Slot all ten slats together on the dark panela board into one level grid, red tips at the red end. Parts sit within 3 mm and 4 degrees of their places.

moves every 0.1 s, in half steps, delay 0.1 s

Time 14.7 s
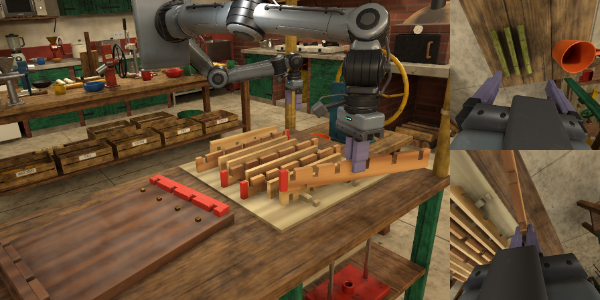C522 R564586419500600500526500403011e514505471 L581613660500600500522500403094e491571660

B513507439
B514507433
B515507432
B514507434
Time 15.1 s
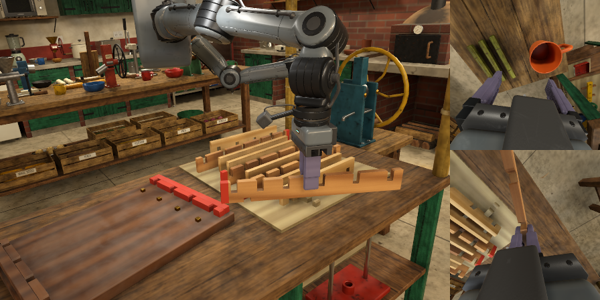C522 R531586401500600500506500400011e493505463 L596613634500600500502500400094e508571652

B513507441
B511506450
B508504463
B504502478
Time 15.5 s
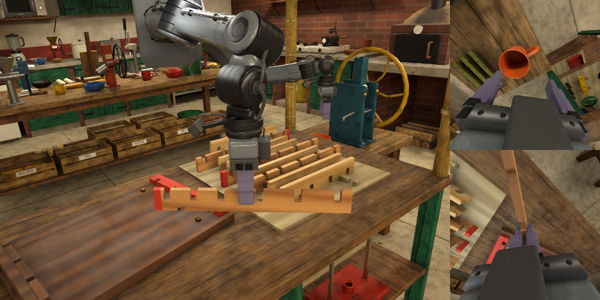C522 R504586393500600500490500400011e475505460 L604613613500600500487500401094e520571644

hold
hold
hold
hold
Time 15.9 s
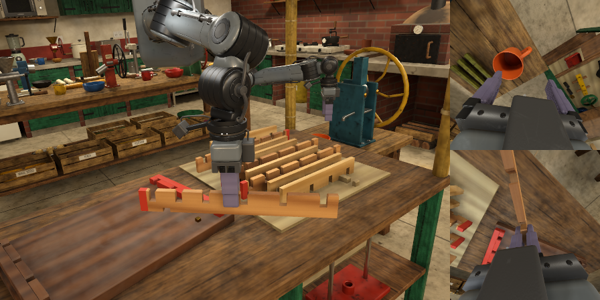C522 R502586392500600500489500401011e474505460 L604613611500600500486500401094e521571644

hold
hold
hold
R500496500 L500498500
R500486500e500486500 L500486500e500486500
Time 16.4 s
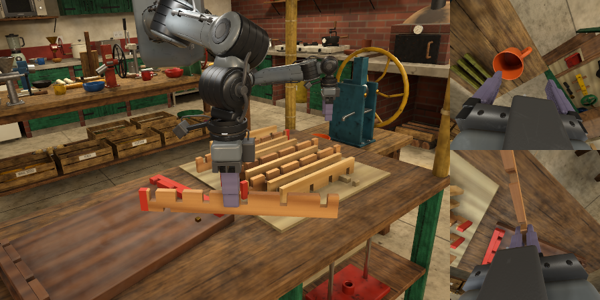C522 R502586392500600500489500401011e474505460 L604613611500600500486500401094e521571644

R500470500e500470500 L500470500e500470500
R502456500e500458500 L502456500e500460500
R502450500e502456500 L502452498e502458500
R500452500e502456500 L500454498e502458500
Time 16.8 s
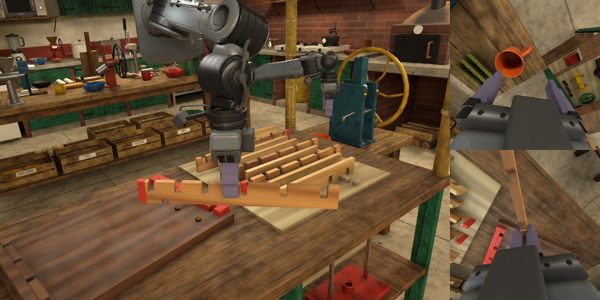C522 R502579392500600500489500401011e474497460 L604605611500600500485500401094e521563644

R500460500e500460500 L500460500e500460500
R498472500e500466500 L500472500e498462500
Re500484500
hold
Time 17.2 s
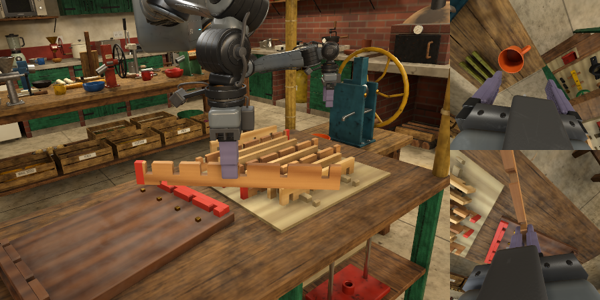C522 R501571393499600500489500401011e474491460 L604597611500600500486500401094e521556644

R498496498 L500494498
hold
hold
hold
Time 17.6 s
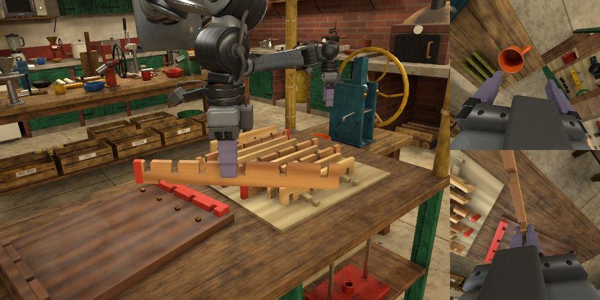C522 R501571392500600500489500401011e474491460 L604597611500600500486500401094e521556644

hold
R500502500 L500504500
R500514500e504514502 L500516498e498512500
R498530500e506532502 L500532500e498530500
R498542500e504540502 L500540502e500540500
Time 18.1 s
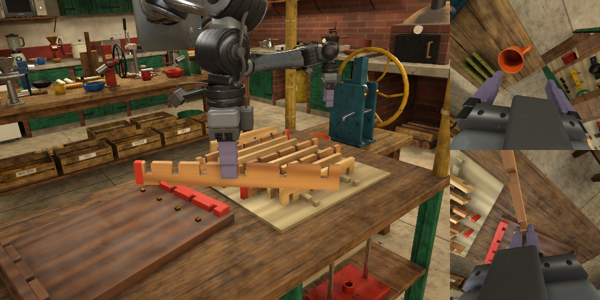C522 R501574392500600500489500401011e474494460 L604600611500600500485500401094e521559643

R500540500e502538500 L500540500e500542500
R502532500e500534500 L500532498e500538500
R502516498e500520500 L500516498e500524500
Re502506498 L500504500
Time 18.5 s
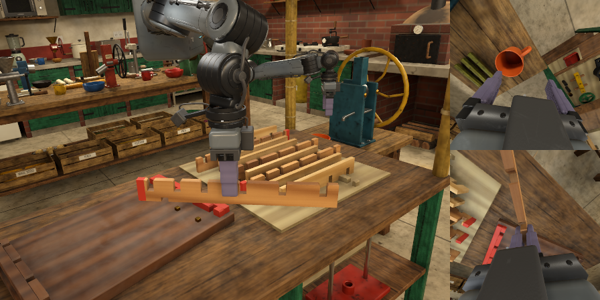C522 R501582392500600500489500401011e474502460 L604608611500600500485500401094e521567643

R500498500
hold
hold
R480502497500520500500
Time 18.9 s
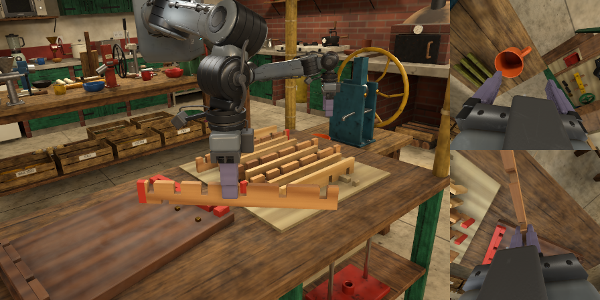C522 R501582392500600500489500401011e473501460 L604608611500600500486500401094e521566643

R460506494500542500500
R452508492500558500500
R454506494500570500500
R458504494500574500500
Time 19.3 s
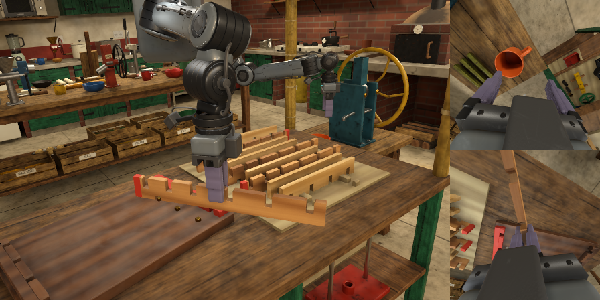C522 R493583391500600500455500411011e465502458 L604608611500600500486500401094e521566643

R458504494500574500500
R456506494500574500500
R456504494500574500500
R456504494500576500500
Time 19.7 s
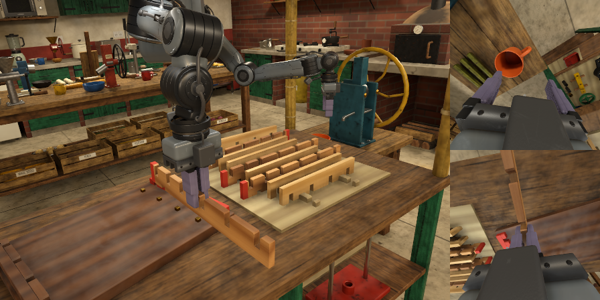C522 R483585390500600500414500450011e458503457 L604608611500600500486500401094e521566643

R456504494500576500500
R456502494500574500500
R456502494500576500500
R456504492500576500500
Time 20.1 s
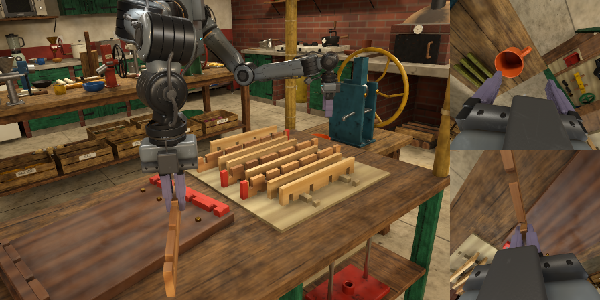C522 R473585389500600500400500506011e452504457 L604608611500600500486500401094e521566643

R456504492498574500500
R456510494498574500500
R456518494500568500500
R472532495500542500500
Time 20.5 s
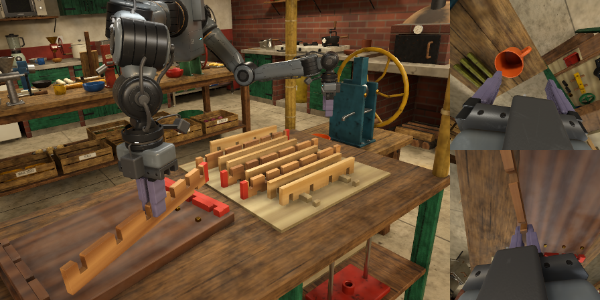C522 R463587387500600500419500559011e447505457 L604608611500600500486500401094e521566643

R488540497500516500500
R496526500
hold
R498498498
